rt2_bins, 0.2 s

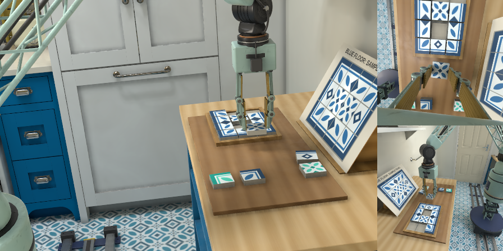R 726 492 104, 0 -1 -100, 100 -8 0, 57. Camera 420 -867 667, 7 92 -38, 99 -11 -8

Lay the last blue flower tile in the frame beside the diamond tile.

0 125 167 128 128 129 133 179
